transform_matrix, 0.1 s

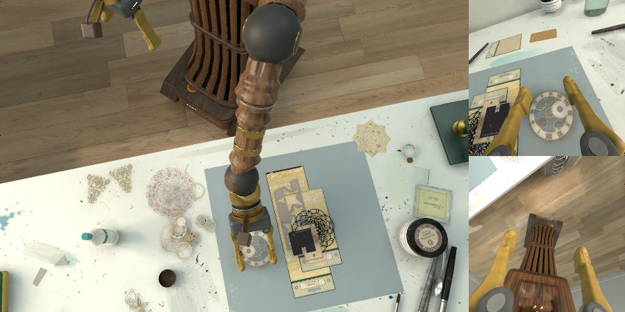R 429 41 275, 0 0 -100, 0 -100 0, 100. L 664 497 42, 58 58 -56, 70 -71 0, 58. Camera 659 434 908, -19 -13 -97, -55 84 0
right matrix: 1.000 -0.001 -0.001 0.429 -0.001 -1.000 -0.002 0.041 -0.001 0.002 -1.000 0.275; gripper: 0.100
left matrix: 0.404 0.704 0.584 0.664 0.395 -0.710 0.583 0.497 0.825 -0.005 -0.565 0.042; gripper: 0.058

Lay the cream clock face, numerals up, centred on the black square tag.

right matrix: 1.000 -0.001 0.000 0.429 -0.001 -1.000 -0.001 0.041 0.000 0.001 -1.000 0.275
left matrix: 0.399 0.702 0.589 0.665 0.392 -0.712 0.583 0.502 0.829 -0.002 -0.560 0.035; gripper: 0.024
